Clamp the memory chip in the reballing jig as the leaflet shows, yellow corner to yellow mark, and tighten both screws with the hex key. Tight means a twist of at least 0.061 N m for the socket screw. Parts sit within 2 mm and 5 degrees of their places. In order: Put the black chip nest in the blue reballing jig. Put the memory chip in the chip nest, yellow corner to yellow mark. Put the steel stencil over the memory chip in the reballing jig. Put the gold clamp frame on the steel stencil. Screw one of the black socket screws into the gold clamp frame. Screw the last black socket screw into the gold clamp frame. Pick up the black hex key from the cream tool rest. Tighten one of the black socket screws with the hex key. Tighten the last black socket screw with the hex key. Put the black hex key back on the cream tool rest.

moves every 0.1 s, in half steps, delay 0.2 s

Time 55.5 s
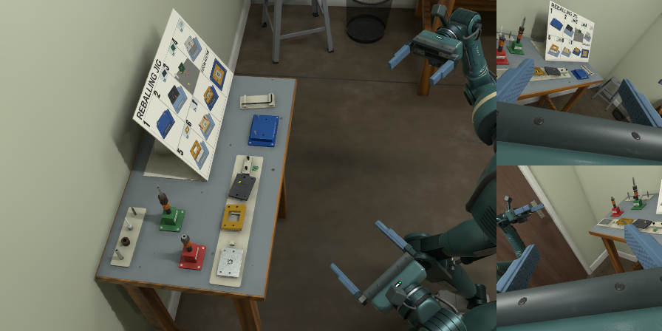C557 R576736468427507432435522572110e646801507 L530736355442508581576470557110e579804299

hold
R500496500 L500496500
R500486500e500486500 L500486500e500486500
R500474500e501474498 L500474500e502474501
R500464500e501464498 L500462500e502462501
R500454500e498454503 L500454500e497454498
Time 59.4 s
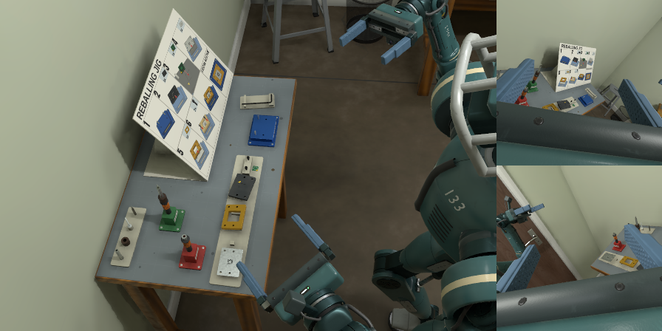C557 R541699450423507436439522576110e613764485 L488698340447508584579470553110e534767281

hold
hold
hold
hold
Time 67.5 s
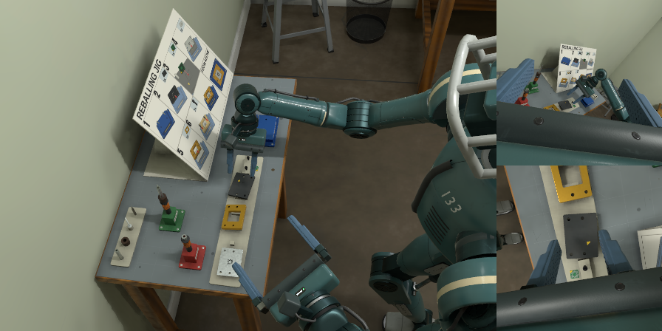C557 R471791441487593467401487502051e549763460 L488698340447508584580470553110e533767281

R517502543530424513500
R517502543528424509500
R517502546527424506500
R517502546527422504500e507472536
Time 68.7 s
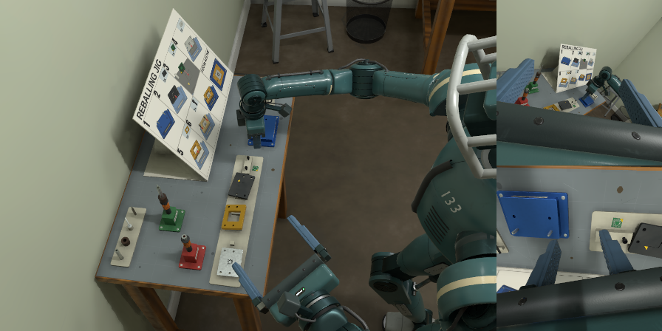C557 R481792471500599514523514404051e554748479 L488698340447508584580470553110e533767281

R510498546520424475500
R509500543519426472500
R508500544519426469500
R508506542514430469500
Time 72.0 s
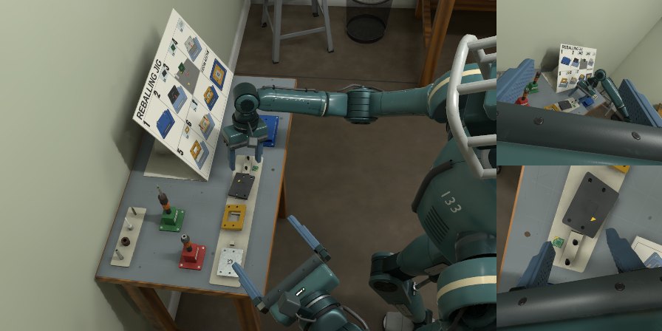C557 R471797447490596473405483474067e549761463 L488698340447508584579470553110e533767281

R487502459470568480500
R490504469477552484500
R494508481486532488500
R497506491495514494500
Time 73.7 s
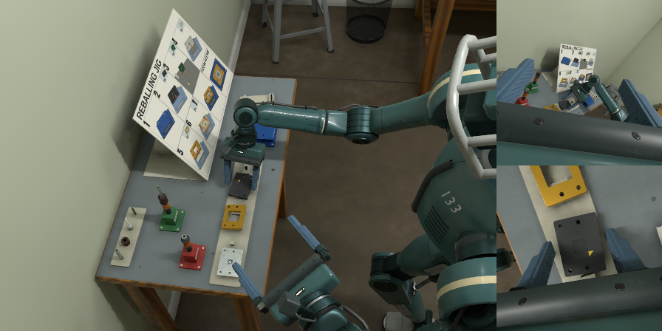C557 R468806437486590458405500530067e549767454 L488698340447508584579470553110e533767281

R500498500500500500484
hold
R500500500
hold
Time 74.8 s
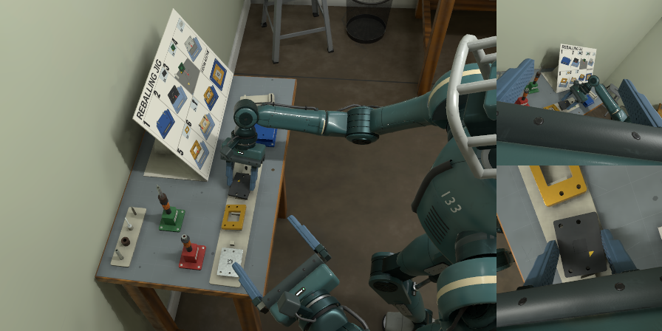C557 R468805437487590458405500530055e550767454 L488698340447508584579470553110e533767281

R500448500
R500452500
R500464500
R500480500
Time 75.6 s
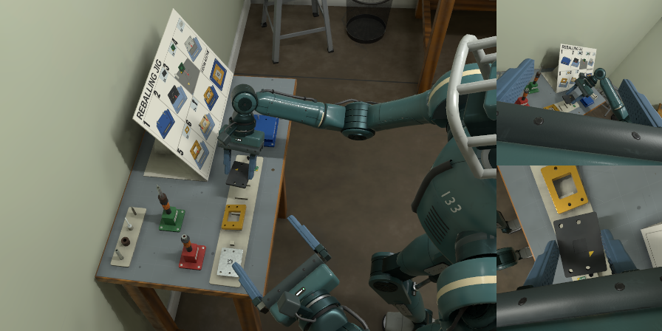C557 R468792437486590458405500531055e547764455 L488698340447508584579470553110e533767281

R514500529522448517500
R517502538530434520500
R517502543532426520500
R518502544532422517500
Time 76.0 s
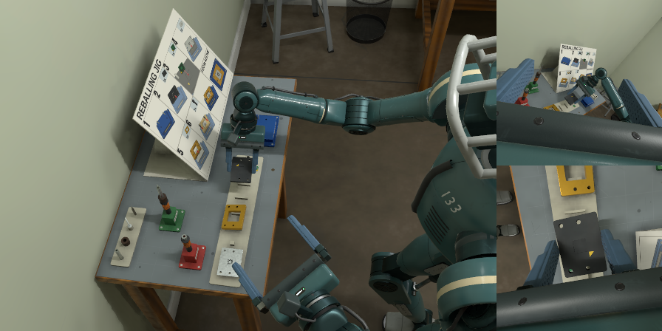C557 R471792443489594468401486493055e548762461 L488698340447508584580470553110e533767281

R518500544530422513500
R518500544528422509500e510476538
R517500546527420506500
R516500547527418504500
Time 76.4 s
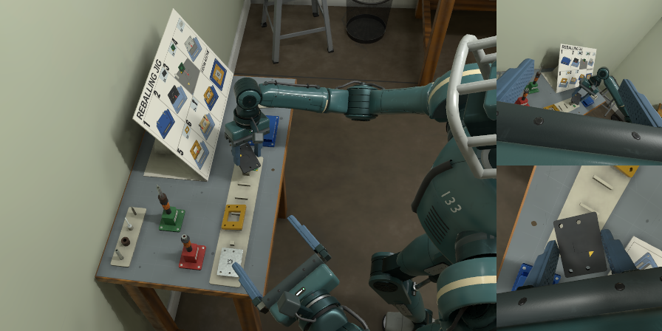C557 R474792451493598482420484442055e550759466 L488698340447508584580470553110e533767281

R516500547526418501500
R516500547526418498500
R516500547525420493500
R513498548524420490500
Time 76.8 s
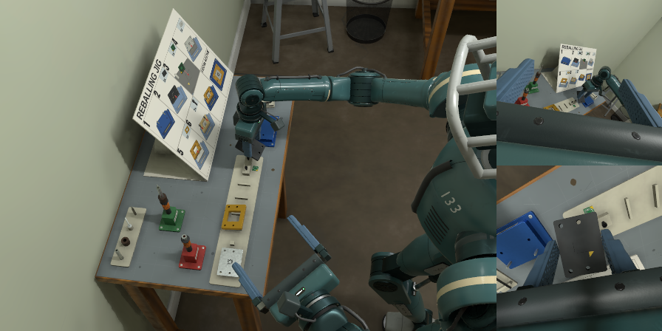C557 R478792463497600501477500403055e552753475 L488698340447508584580470553110e533767281

R513498548523420487500
R513498548523418484500
R512498547522420479500
R510496546521420476500
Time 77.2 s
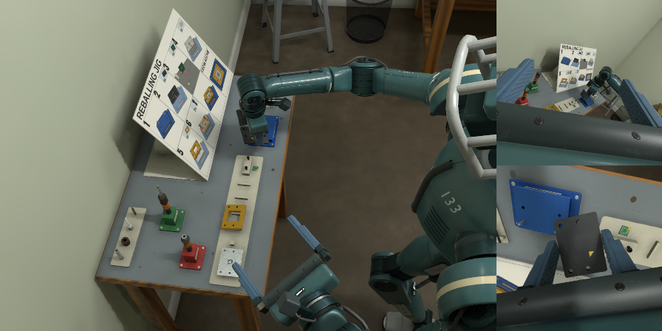C557 R481792473501599516531515406055e553749479 L488698340447508584579470553110e533767281

R511498544519422472500
R511498544519424469500
R510502546518426466500
R509510540515432467500
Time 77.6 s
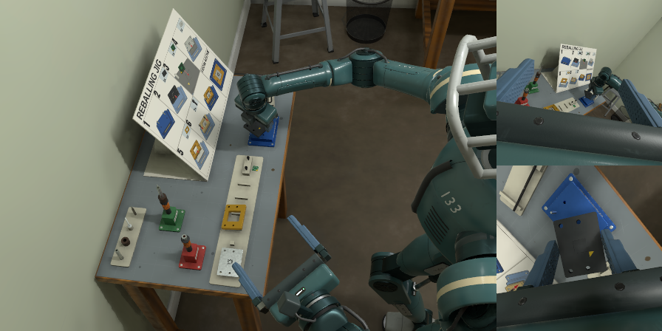C557 R483791483505594533581515444055e553744482 L488698340447508584579470553110e533767281

R505522525509456480500
R502530511504480491500
R502520501502494497500
R500506500
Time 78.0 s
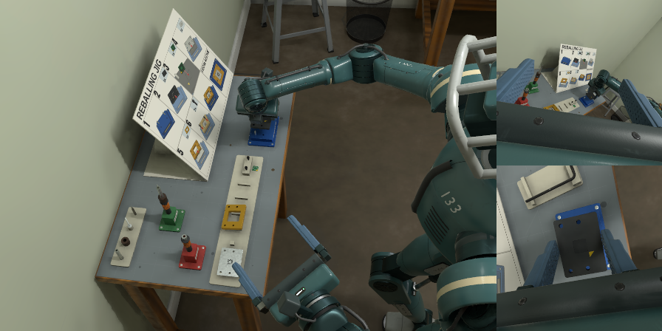C557 R485795490507590544598501483055e554741483 L488698340447508584579470553110e533767281

hold
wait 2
R501506498
R501514498
R500516500
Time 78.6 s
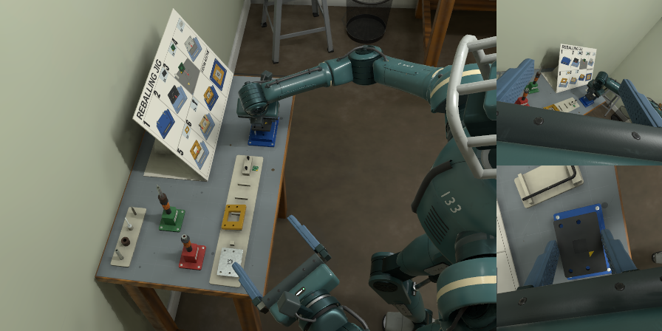C557 R485796490507589545599500484055e554742483 L488698340447508584579470553110e533767281

R500516500
R500516500
R500516500
R500514500
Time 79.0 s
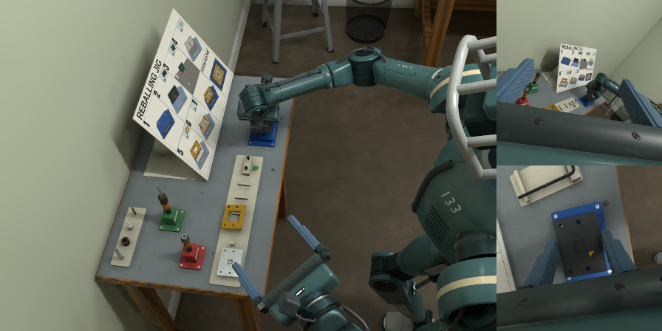C557 R485800490507589545599500484055e554743482 L488698340447508584579470553110e533767281

R501514498
hold
R500502500
R500500500498500499500
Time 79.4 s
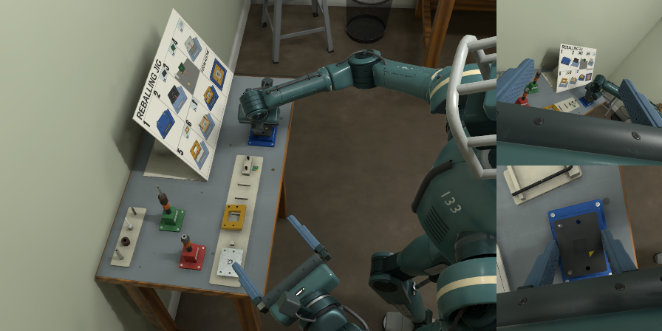C557 R485803490507589545599500484055e554745481 L488698340447508584579470553110e533767281

hold
hold
R500500500500500500515
R500500500500500500510
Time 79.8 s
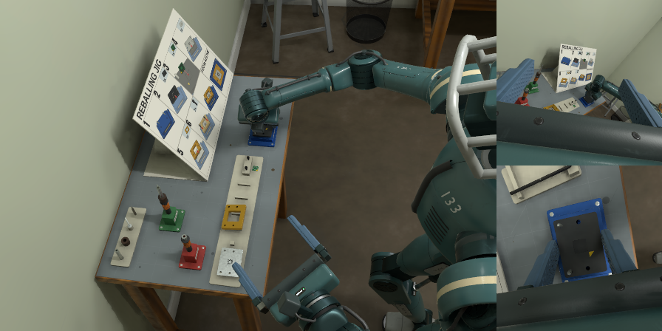C557 R485803490508589544599499484055e554745481 L488698340447508584579470553110e533767281

hold
hold
R500496500e501492503
R500482500499502502500e500486507
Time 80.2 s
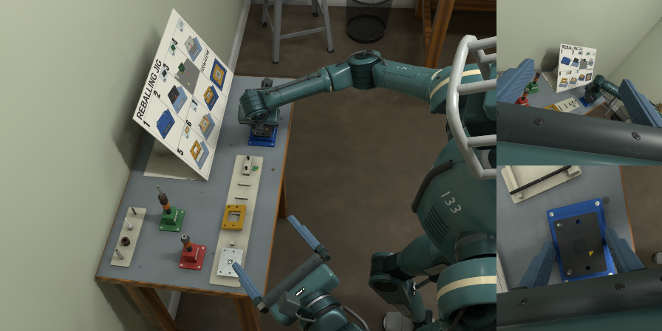C557 R485803490508589544599499484065e554745481 L488698340447508584579470553110e533767281

R499466494498508506460
R496468473493532514460
R491480453486556527465
R489492442484568530500
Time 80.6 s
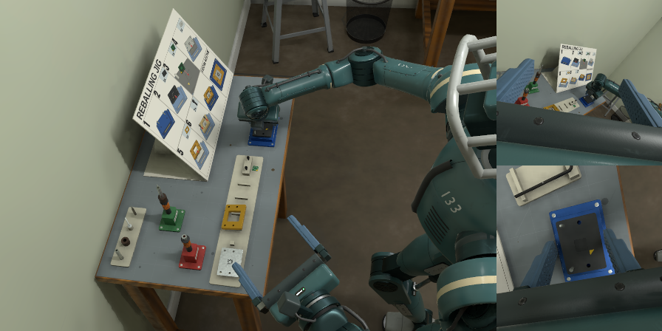C557 R485798489507590543597503478052e553743482 L488698340447508584580470553110e533767281

R490498440482574529500
R491500438482578526500
R490500440481578524500
R490500440479578520500
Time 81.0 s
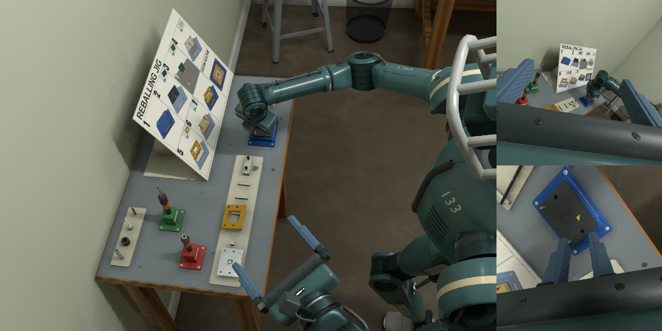C557 R483797476505596528570516431021e553747479 L488698340447508584579470553110e533767281

R489500439479578517500
R489502439479578513500
R491506443482576509500
R493518457484558506500
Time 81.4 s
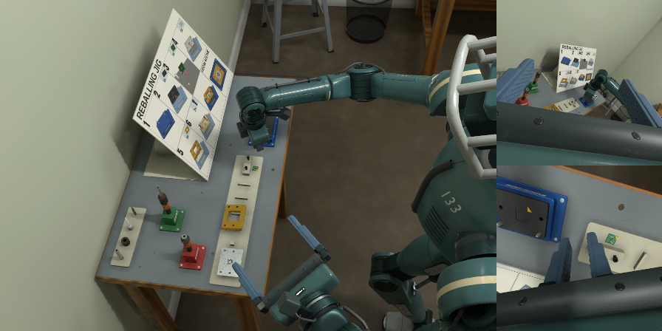C557 R481797464502599513523512404021e552752475 L488698340447508584579470553110e533767281

R495530472489538502500
R496536488494520501500
R499534497
R500520500
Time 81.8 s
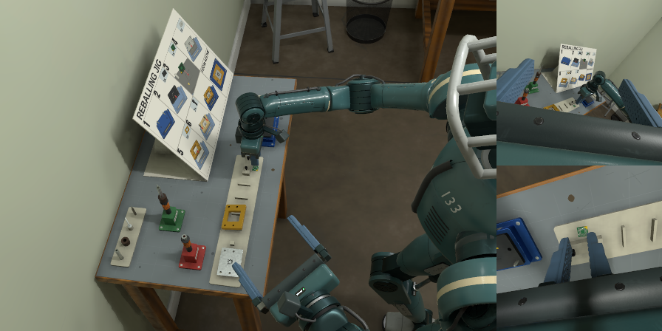C557 R479801454500600500477500403021e551758469 L488698340447508584579470553110e533767281

hold
hold
hold
hold
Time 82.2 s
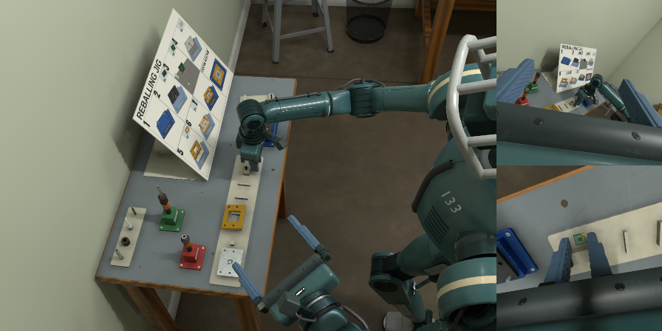C557 R479805454500600500476500403021e552759469 L488698340447508584579470553110e533767281

R500510500
R498518499
R498520499
R500514500
hold
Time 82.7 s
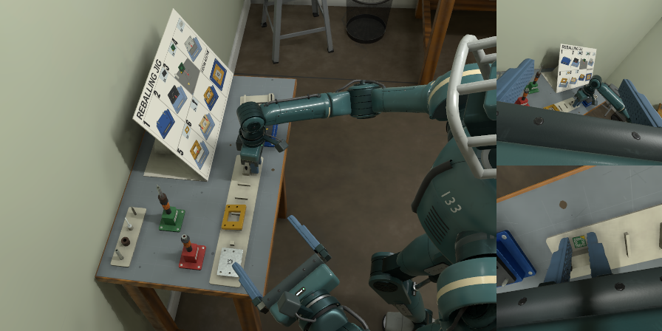C557 R479808454500600500476500403021e552760468 L488698340447508584579470553110e533767281

R500502500
R500500500500498500491
hold
hold
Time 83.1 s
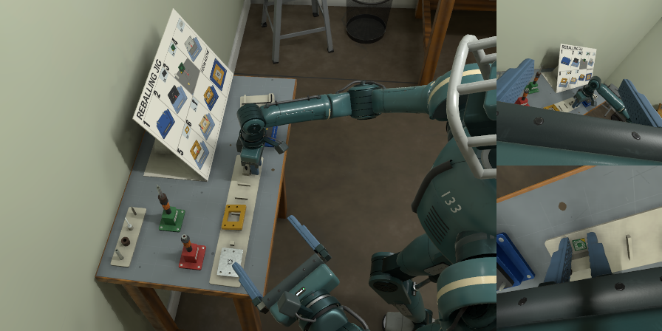C557 R479809454500600500477500403019e552760468 L488698340447508584580470553110e533767281

hold
hold
R500500500500500500496
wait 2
R500482500e499490509
R501462503
R502448511
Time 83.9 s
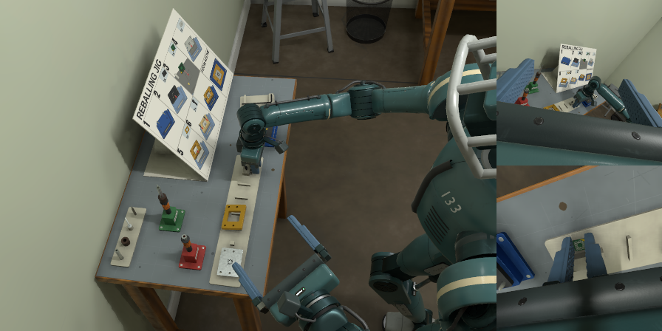C557 R479808454500600500477500403015e552759469 L488698340447508584579470553110e533767281

R505446528500500500500
R511464561500496500500
R519488593500494500500
R521500607500494500500
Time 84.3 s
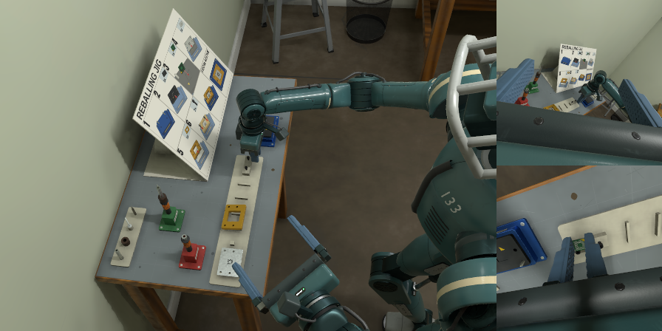C557 R480798458500600500478500403015e552756472 L488698340447508584580470553110e533767281

R521502607500494500500
R518506590500494500500
R515512571
R508520542502498501500
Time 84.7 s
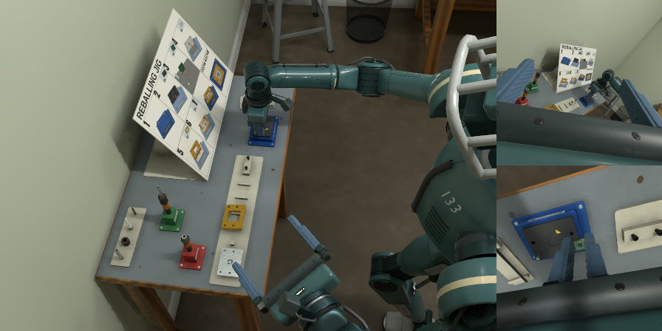C557 R485798483500600499483500401015e559751482 L488698340447508584580470553110e533767281

R503526514
R501520503
hold
hold
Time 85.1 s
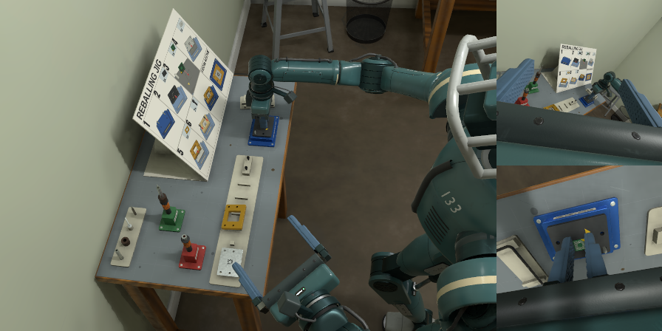C557 R486802489500600500484500401015e561752482 L488698340447508584579470553110e533767281

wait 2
R500504500
R501508498498500499500
R501508498
R500506500
